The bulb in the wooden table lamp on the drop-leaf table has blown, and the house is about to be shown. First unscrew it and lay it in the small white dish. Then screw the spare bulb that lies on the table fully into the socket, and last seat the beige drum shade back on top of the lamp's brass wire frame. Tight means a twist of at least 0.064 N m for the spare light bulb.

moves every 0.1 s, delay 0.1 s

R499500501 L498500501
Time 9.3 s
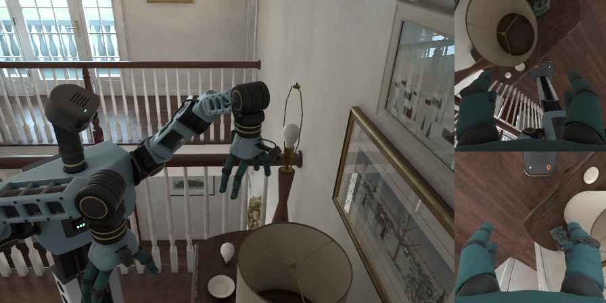C531 R446644366500600500568500573112t519434631i519566631m481566631r481434631e372608377 L511627431500600500432500427112t519566631i519434631m481434631r481566631e474608488

R499497501 L498497501
R498491501e502492500 L498491501e500492497
R498481501e502483500 L498481501e500483497
R498472501e502475500 L498472501e500475496
R498466501e504472501 L498466501e497472492
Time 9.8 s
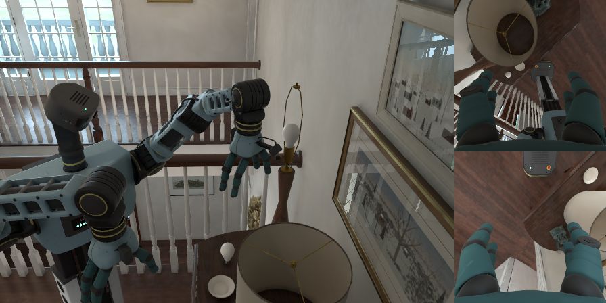C531 R446641366500600500568500573112t519434631i519566631m481566631r481434631e372603378 L511623431500600500432500427112t519566631i519434631m481434631r481566631e474604488

R498466501e504472501 L498467501e497472492
R499469501e503473501 L499469501e498473494
R499472500e502473500 L499472501e501474497
R499476500e501473499 L499476501e503474501
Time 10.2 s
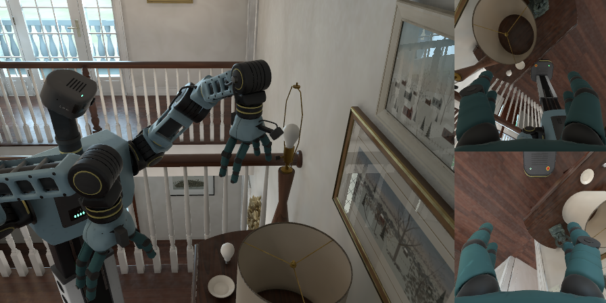C531 R446630366500600500568500573112t519434631i519566631m481566631r481434631e373594378 L511612431500600500432500427112t519566631i519434631m481434631r481566631e473594486

R499483501e500478498 L499483501e504478504
Le503487503
R498496501
hold
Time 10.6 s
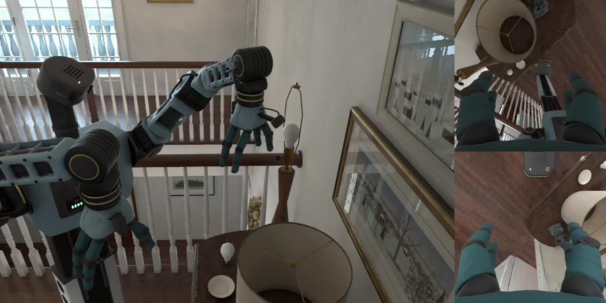C531 R446625366500600500568500573112t519434631i519566631m481566631r481434631e372588377 L511607431500600500432500427112t519566631i519434631m481434631r481566631e474588488

hold
hold
hold
L499500507498497499500t500494500i500506500m500506500r500494500
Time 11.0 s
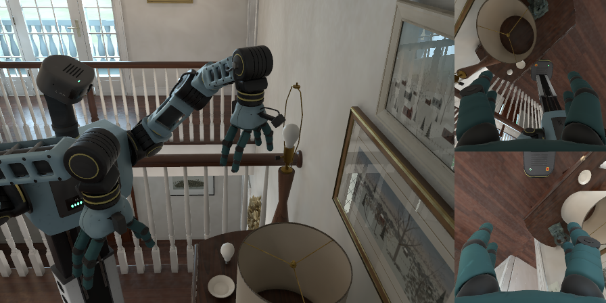C531 R446625366500600500568500573112t519434631i519566631m481566631r481434631e372588377 L511607431500600500432500427112t519566631i519434631m481434631r481566631e474588488

L501501515496492498500t500488500i500512500m500512500r500488500
L505502527493485497500t500488500i500512500m500512500r500488500
L508504539490478496500t500489500i500511500m500511500r500489500
L511506550487471494500t500489500i500511500m500511500r500489500e515512573
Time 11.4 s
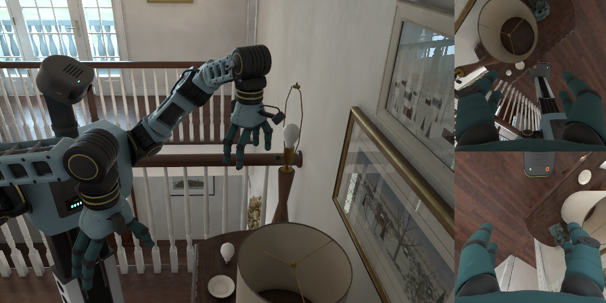C531 R446625366500600500568500573112t519434631i519566631m481566631r481434631e372588377 L512608435503600496440498420092t519554631i519445631m481445631r481555631e476587500

L512508558485466493500t500490500i500511500m500511500r500489500e518526579
L513508560483464493500t500496500i500507500m500507500r500493500e520540577
L513508560483462493500t500482498i500528497m500528497r500472497e516546570
L512508557482462493500t500496500i500506500m500506500r500494500e512550561
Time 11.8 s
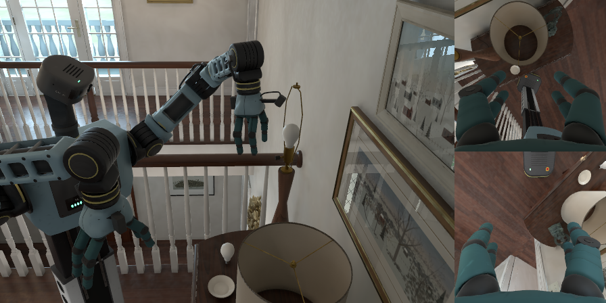C531 R446625367500600500568500573112t519434631i519566631m481566631r481434631e372588377 L516610453515597482472486405071t519544631i519457631m481457631r481543631e481598526

L511507556483461492500t500482497i500527494m500527494r500473494e508552552
L510507554483461492500t500507500i500489500m500489500r500511500e505553543
L510506552483461492500e503552535
L510507551483461493500e500548529
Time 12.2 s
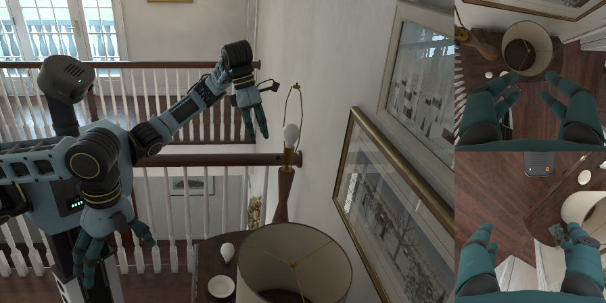C531 R446625366500600500568500573112t519434631i519566631m481566631r481434631e372588377 L521613471533590473512467406048t519534630i519470630m481470630r481530630e483615542

L510507550484461493500i500492500m500492500r500508500e498545524
L509507549484461493500
L508506548484461493500
L508506546483461493500
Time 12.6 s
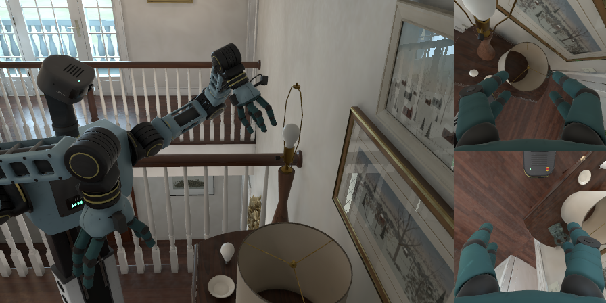C531 R446625367500600500568500573112t519434631i519566631m481566631r481434631e372588377 L525615487553581474545448427067t519542631i519458631m481458631r481542631e481629550

L507505545483461493500
L508505543484461493500
R498500500 L508505542484462493500
L507505539485464494500
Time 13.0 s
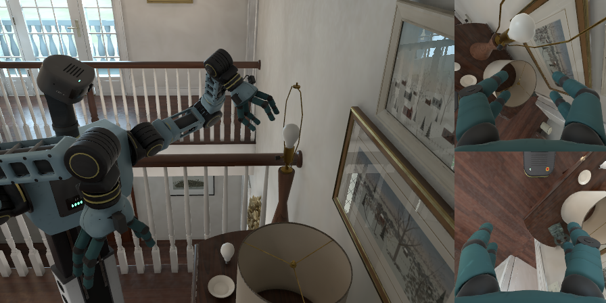C531 R446625366500600500568500573112t519434631i519566631m481566631r481434631e372588377 L528617502568572486564432464067t519542631i519458631m481458631r481542631e478639555

L506504534487468494500e490512510
L504503526490475496500
L502502519493483497500
L500500510496490498500
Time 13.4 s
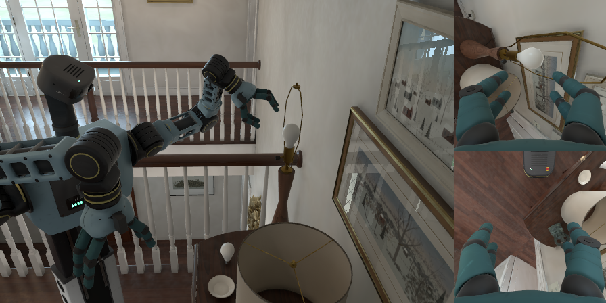C531 R447625367500600500568500573112t519434631i519566631m481566631r481434631e373588377 L531618514575566500566425497067t519542631i519458631m481458631r481542631e475642558

L499500505
hold
hold
hold
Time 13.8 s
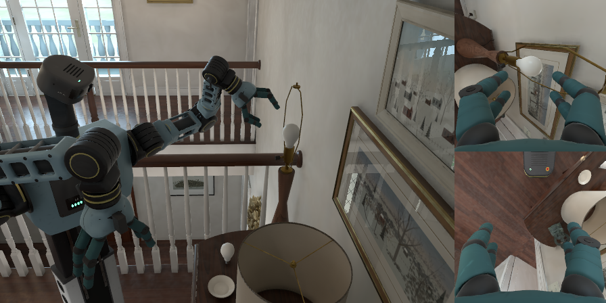C531 R447625366500600500568500573112t519434631i519566631m481566631r481434631e373588377 L531619516576565503565424503067t519542631i519458631m481458631r481542631e474643558

hold
hold
L496498499
hold
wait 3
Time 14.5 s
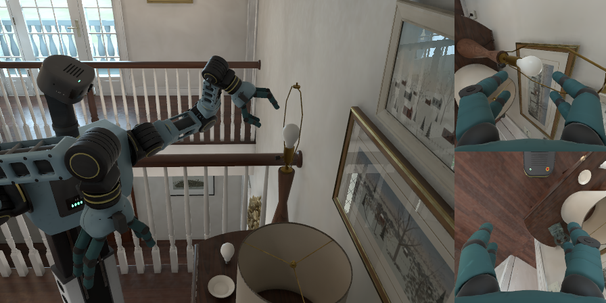C531 R446625366500600500568500573112t519434631i519566631m481566631r481434631e373588377 L531618515576565503565424503067t519542631i519458631m481458631r481542631e474643558

L502503500
L507507500
L516514500
L523519500
L529524500
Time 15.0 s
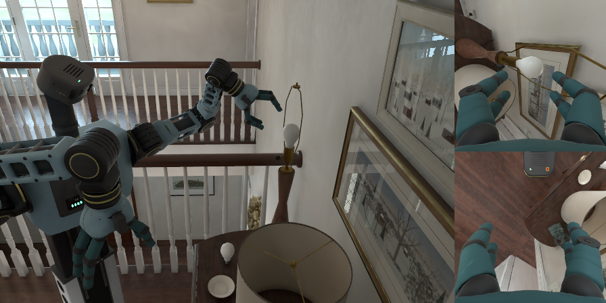C531 R446625366500600500568500573112t519434631i519566631m481566631r481434631e373588377 L535622515576565503565424503067t519542631i519458631m481458631r481542631e473644558

L532526500500500500500t500499500i500501500m500501500r500499500
L530525500t500489500i500516499m500516499r500484499
L527523500t500496500i500504500m500504500r500496500
L521519501t500484498i500523496m500523496r500477496
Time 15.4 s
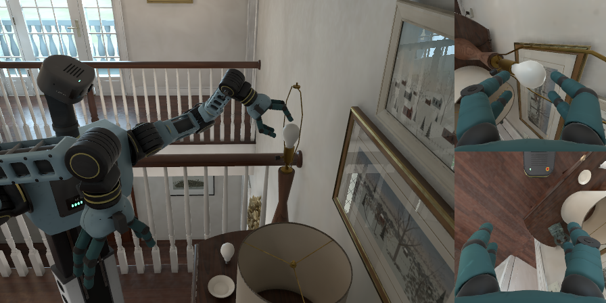C531 R447625366500600500568500573112t519434631i519566631m481566631r481434631e372588377 L546630515575566503566425503053t519535631i519466631m481466631r481534631e472646559

L517516501t500503500i500496500m500496500r500504500
L512511500
L508509500t500509501r500512501
L505505501r500507501
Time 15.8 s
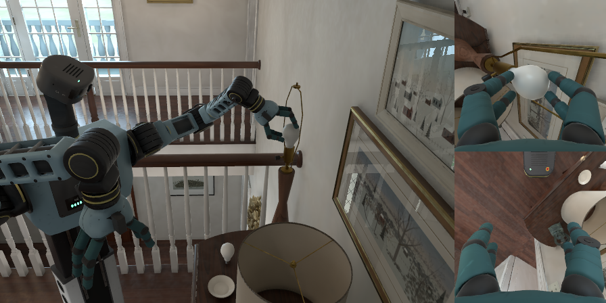C531 R446625366500600500568500573112t519434631i519566631m481566631r481434631e372588377 L551635515575566503566425503057t519537631i519464631m481464631r481536631e471646560

Lt500501500r500502500
hold
Lr500499500
hold
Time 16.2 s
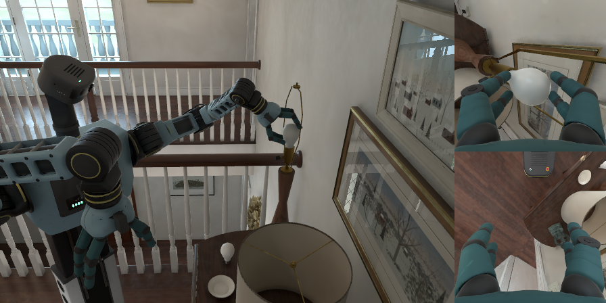C531 R447625367500600500568500573112t519434631i519566631m481566631r481434631e372588377 L552636516575566503566425503059t519538631i519463631m481463631r481538631e471646560

hold
hold
hold
Le497493503
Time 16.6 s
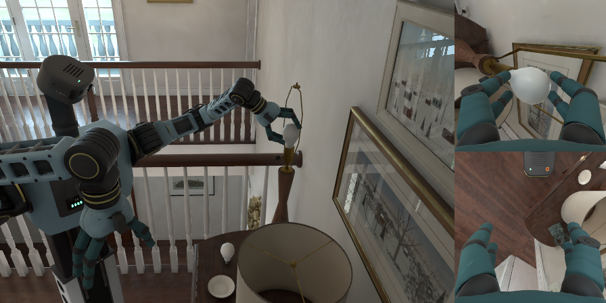C531 R446625366500600500568500573112t519434631i519566631m481566631r481434631e373588377 L552636516575566503566425503059t519538631i519462631m481462631r481538631e471646560

Le494487506
Le492483508
Le492482508
Le492483507
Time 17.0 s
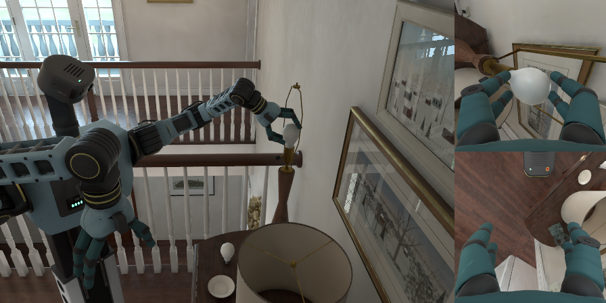C531 R446625366500600500568500573112t519434631i519566631m481566631r481434631e372588377 L552636516575566503566425503060t519538631i519462631m481462631r481538631e469642562

Re501499499 Le491481506
Le489480506
L498500500e488477506
Le487473505
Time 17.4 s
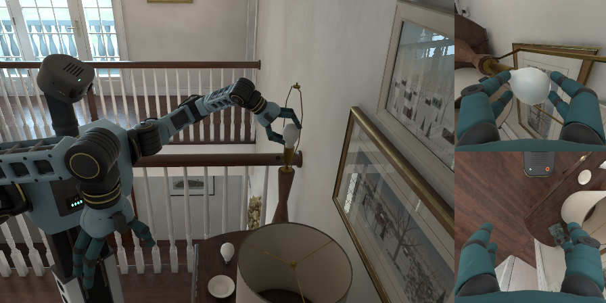C531 R447625366500600500568500573112t519434631i519566631m481566631r481434631e372588377 L552636516575566503566425503060t519538631i519462631m481462631r481538631e465636564

Le485471505
Le485469503
Le483464501
Le481460499
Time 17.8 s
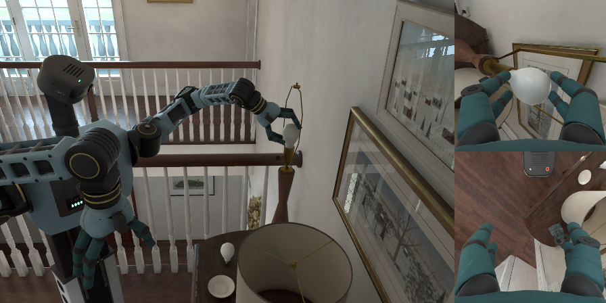C531 R446625366500600500568500573112t519434631i519566631m481566631r481434631e372588377 L552636516575566503566425503060t519538631i519462631m481462631r481538631e460626566

Le479454495
Lt500495500i500505500m500505500r500495500e478453492
L498499499500500500500t500488500i500512500m500512500r500488500e484463491
L499498499500499500500t500488500i500512500m500512500r500488500
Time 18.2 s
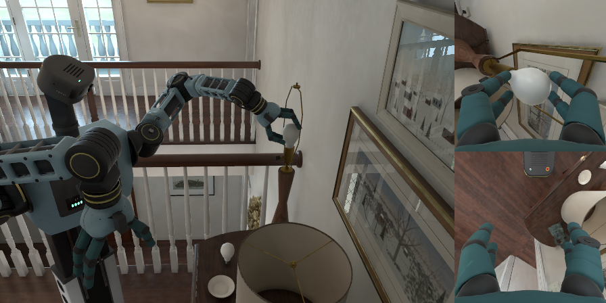C531 R446625366500600500568500573112t519434631i519566631m481566631r481434631e373588377 L552636516575566504566425503050t519533631i519467631m481467631r481534631e453612564

L499499499500490500500t500495500i500504500m500504500r500496500
L499499498500479500500t500498499i500504499m500505499r500495499
L500500496500464500500t500494498i500512497m500512497r500488497
L501499495500452500500t500491498i500515497m500517496r500484496e547479458
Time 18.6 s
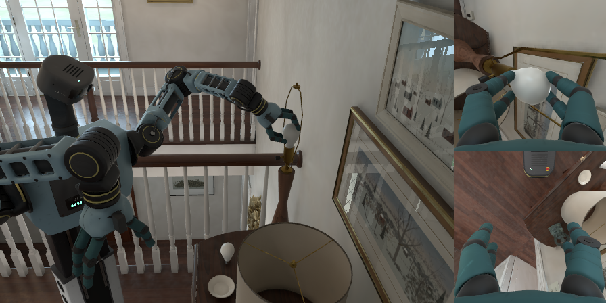C531 R446625367500600500568500573112t519434631i519566631m481566631r481434631e373588377 L552636515573566517565425515043t519530631i519471631m481469631r481531631e458607559

L502499496500444499500e549468441
L503499497500442499500i500513497e545465428
L502500496501447499500
L501500495501456499500t500494499i500511498m500513498r500489498
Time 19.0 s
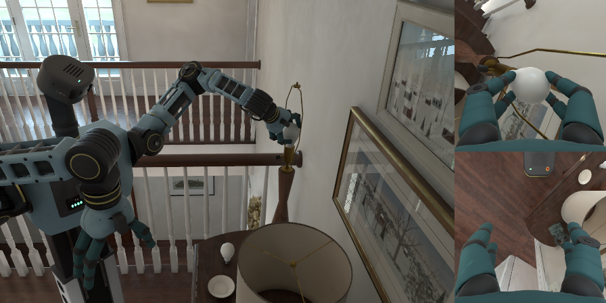C531 R447625366500600500568500573112t519434631i519566631m481566631r481434631e373588377 L553635515549566557544425550042t519529631i519471631m481469631r481530631e472597540

L499500497501472499500t500498499i500504499m500505499r500496499
L498500500500487499500t500501500i500499500m500499500r500501500
L497500502500503499500t500503500i500497500m500497500r500503500
L496500504500516499500t500505500i500495500m500495500r500504500
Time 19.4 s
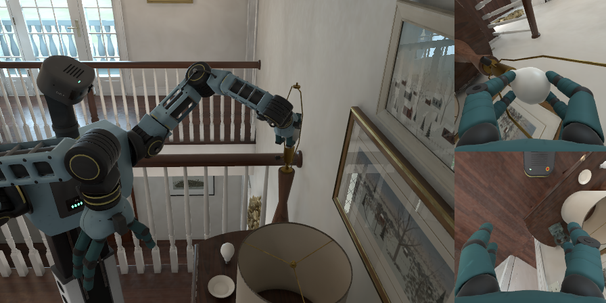C531 R447625366500600500568500573112t519434631i519566631m481566631r481434631e372588377 L553635514535566567531425558045t519531631i519469631m481467631r481532631e477595530

L496500505500529499500t500508500i500492500m500493500r500507500
L495499505500540500500t499506500i500493500m500493500
L495499505500551500500i500496500r500503500
L494499504500558500500m500499500e457536567
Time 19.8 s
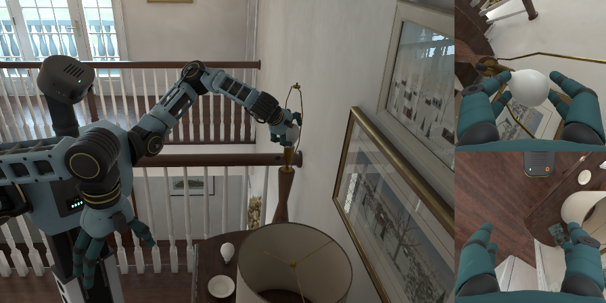C531 R446625367500600500568500573112t519434631i519566631m481566631r481434631e372588377 L553635516557566548551425542059t519538631i519462631m481460631r481538631e469600546

L495500503500562500500m500502500e448535560
L495499503500563500500
L496499504500560499500
L498498504499556499500
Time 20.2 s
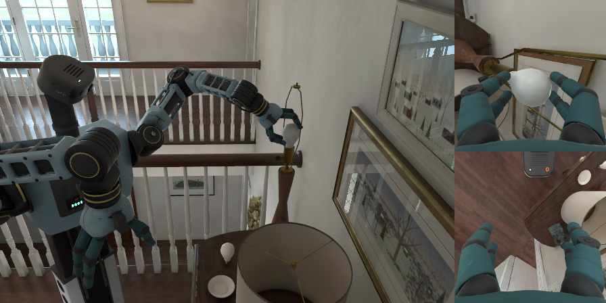C531 R446625367500600500568500573112t519434631i519566631m481566631r481434631e373589377 L552636516574567500567426500059t518538631i519462631m481462631r481538631e452611563

L500497504499546498500
L501497504499537499500t500495500i500505500m500505500r500495500
L500498502500523499500t500488500i500512500m500512500r500488500
Lt500488500i500512500m500512500r500488500
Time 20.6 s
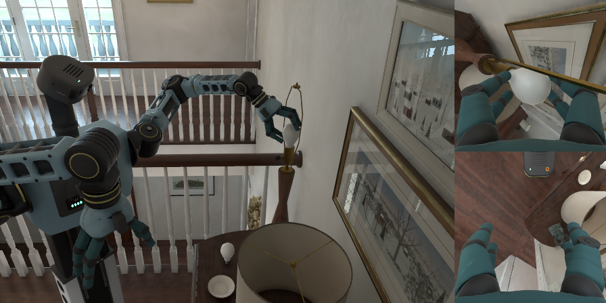C531 R447625367500600500568500573112t519434631i519566631m481566631r481434631e373589377 L553636516567566467559425472050t518533631i519466631m481466631r481534631e449620568

L497499499501497499500t500493500i500508500m500508500r500493500
L496498498501485500500t500499499i500505499m500506499r500496499
L496499497500471500500t500494499i500512498m500512498r500490498e499476492
L496499495500459500500t500491498i500516496m500517496r500485496e506468486
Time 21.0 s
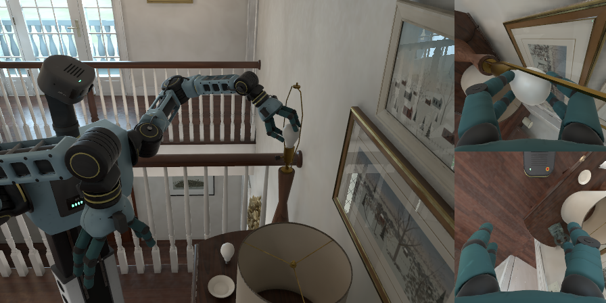C531 R446625367500600500568500573112t519434631i519566631m481566631r481434631e373589377 L552636516570566475562425477045t518531631i519469631m481469631r481531631e449617567

L497499494500449499500t500490498e521465477
L498498493500442499500i500514497m500514497e539466467
L500498494500438499500i500513497e553469455
L501498495500437498500r500485497e558469443
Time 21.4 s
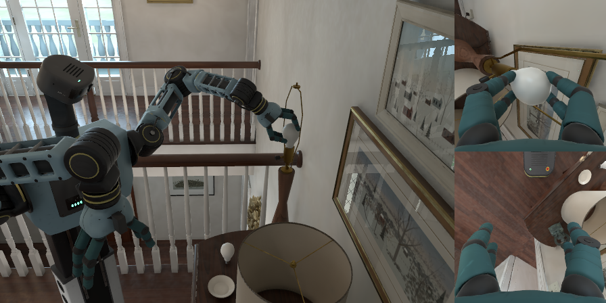C531 R446625366500600500568500573112t519434631i519566631m481566631r481434631e372588377 L552636515572567519565426516043t519530631i519471631m481470631r481530631e458606558

L501498496500439498500m500514497e553470434
L501498496500444498500
L500499495501453499500
L499499495501464499500t500494499i500512498m500513498r500489498
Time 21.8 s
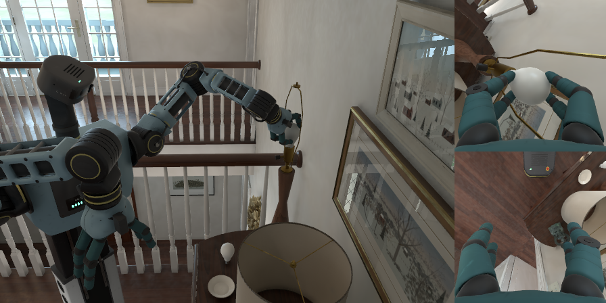C531 R447625366500600500568500573112t519434631i519566631m481566631r481434631e372588377 L553635515546566559541425552043t519529631i519470631m481469631r481529631e474597538

L498499497501478499500t500498499i500505499m500505499r500496499
L498499500500490499500t500501500i500499500m500499500r500501500
L496499502500504499500t500503500i500497500m500497500r500503500
L495499502500516499500t500505500i500495500m500495500r500505500
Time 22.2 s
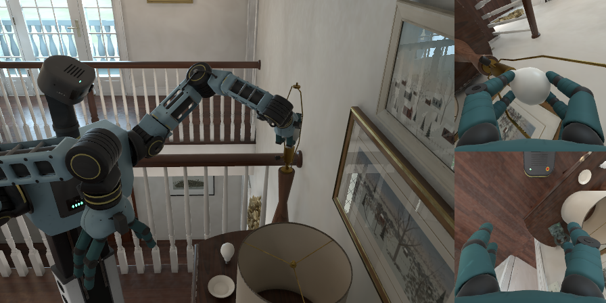C531 R447625366500600500568500573112t519434631i519566631m481566631r481434631e372588377 L553635514535566567531425558047t519531631i519468631m481467631r481531631e477595530

L495499504500529500500t500508500i500493500m500493500r500507500
L495499505500540500500t500506500m500493500r500507500
L495499506500551500500i500497500m500496500r500504500e467532566
L494500504500558500500m500500501r500501500e457537567
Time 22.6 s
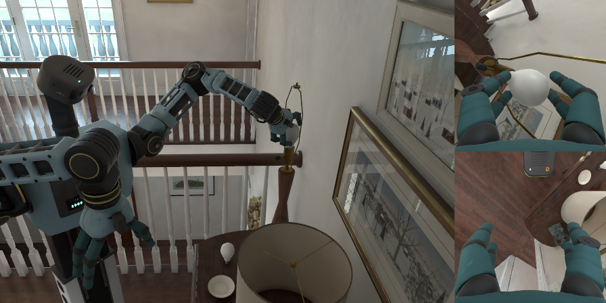C531 R446625366500600500568500573112t519434631i519566631m481566631r481434631e372588377 L553635516557566548551425543060t519538631i519462631m481460631r481538631e469601547

L495500503500562500500m500502500e449535559
L495499502500563500500
L496498504500560499500
L498498505500556499500
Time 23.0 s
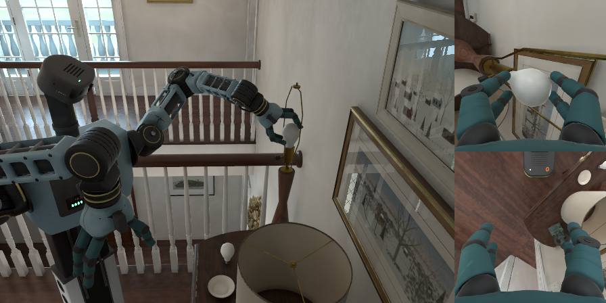C531 R446625367500600500568500573112t519434631i519566631m481566631r481434631e373588377 L552636516574567500567426500060t519538631i519462631m481462631r481538631e453612564

L500498505499547498500
L501498504499537499500t500495500i500505500m500505500r500495500
L500498502500523499500t500488500i500512500m500512500r500488500
Lt500488500i500512500m500512500r500488500
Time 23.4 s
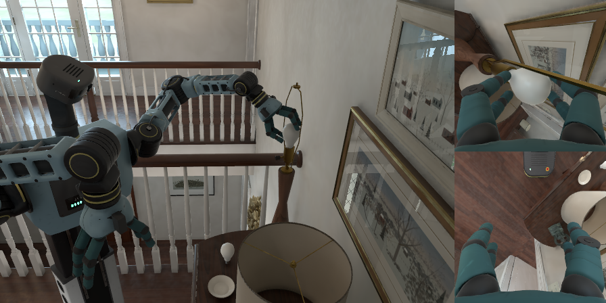C531 R447625367500600500568500573112t519434631i519566631m481566631r481434631e373588377 L553636516567566467559425471051t519533631i519466631m481466631r481534631e450621568

L497499499501496499500t500495500i500504500m500504500r500496500
L496498497500484500500t500499500i500505499m500505499r500496499
L496498496500471500500t500495498i500511497m500512497r500489497e499477493
L496498495500460500500t500491498i500516496m500517496r500485496e507470486
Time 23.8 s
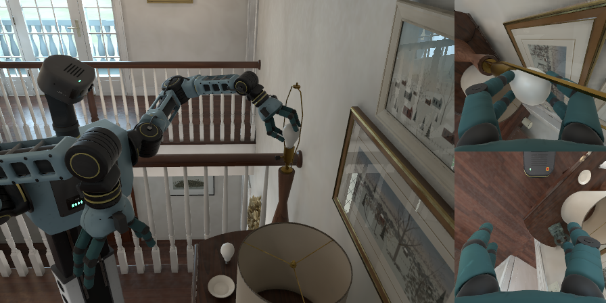C531 R446625367500600500568500573112t519434631i519566631m481566631r481434631e372588377 L552636516571566475562425478045t519530631i519469631m481469631r481531631e449618567

L497498494500450500500i500515497m500515497e522467478
L498498493501442499500i500514497
L499498493500438498500i500513497
L500498495500436498500e558471444
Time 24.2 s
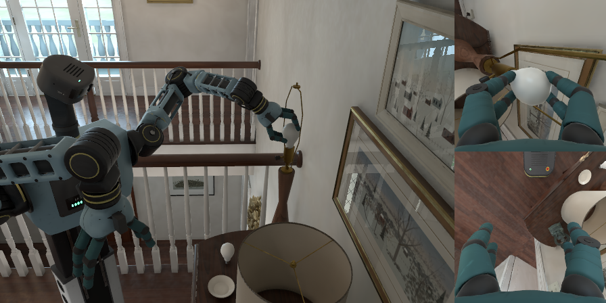C531 R446625366500600500568500573112t519434631i519566631m481566631r481434631e372588377 L552636515572567519565426516043t519529630i519470631m481470631r481530631e459607559

L501498496500439498500e552469435
L501498496501444498500
L500499495501454498500
L499499495501464499500
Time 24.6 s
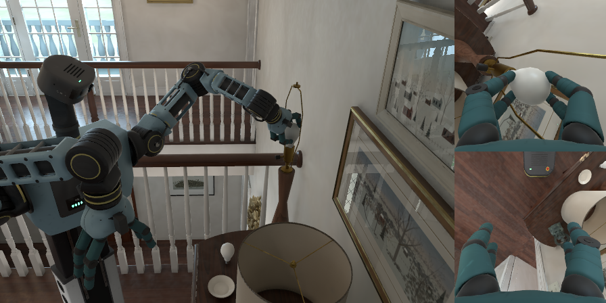C531 R447625366500600500568500573112t519434631i519566631m481566631r481434631e372588377 L553635515546566559541425552043t519529630i519470630m481469631r481530631e474598538

L498499497501477499500
L498499500
hold
hold
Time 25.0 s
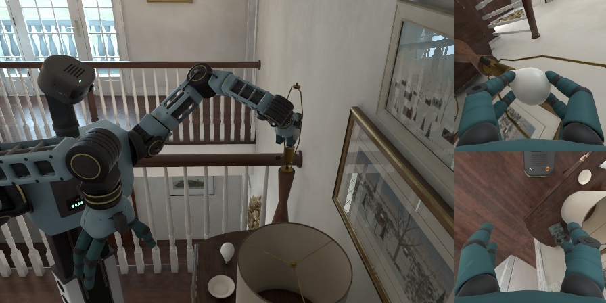C531 R447625366500600500568500573112t519434631i519566631m481566631r481434631e372588377 L553635514533566567530425559043t519529630i519470630m481470631r481530631e478596530

hold
hold
Lt500496500i500508499m500508499r500492499
L497498501500502499500t500499500i500501500m500501500r500499500
L496498501500509499500t500502500i500498500m500498500r500502500
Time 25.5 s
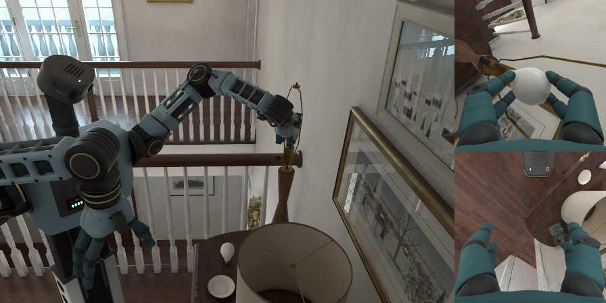C531 R447625366500600500568500573112t519434631i519566631m481566631r481434631e372588377 L553635514533566567530425559043t519530631i519470631m481469631r481530631e478596530

L495498503500518499500t500504500i500496500m500496500r500504500
L494498505501530499500t500507500i500493500m500493500r500507500
L494499506500541500500t500507500i500493500m500493500r500507500
L494499506500550500500t499504500i500495500m500494500r500504500
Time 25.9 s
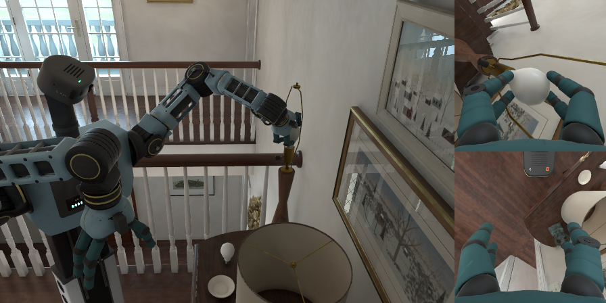C531 R447625366500600500568500573112t519434631i519566631m481566631r481434631e372588377 L553635515548566559541424551054t519535631i519465631m481463631r481535631e472599542

L495500504500556500500i500498500e458537563
L496499502501560500500m500499500e449532555
L496499503501562500500m500502500e446528545
L496498504500560499500
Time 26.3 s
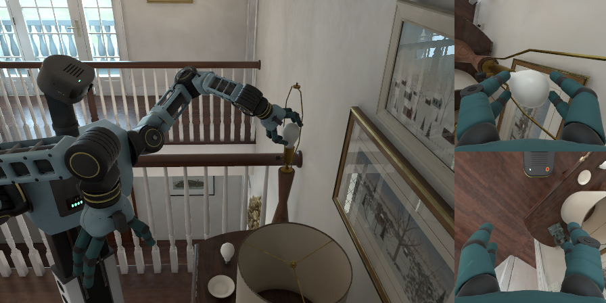C531 R446625367500600500568500573112t519434631i519566631m481566631r481434631e373588377 L552635516572566520564425517060t518538631i519462631m481460631r481538631e457610561

L497498504499556499500
L499497505499546499500
L501498504499537499500t500495500i500505500m500505500r500495500
L501498503500523499500t500488500i500512500m500512500r500488500
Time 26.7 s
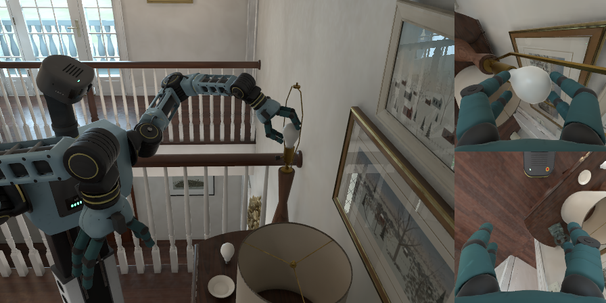C531 R446625366500600500568500573112t519434631i519566631m481566631r481434631e373588377 L552635516571566475562425478059t518537631i519462631m481461631r481538631e449620568

L499499501500511499500t500488500i500512500m500512500r500488500
L497499499501496499500t500493500i500511500m500511500r500489500
L496499498500485500500t500498499i500504499m500506499r500496499
L496499496500471500500t500494498i500510498m500512497r500489497e500478493
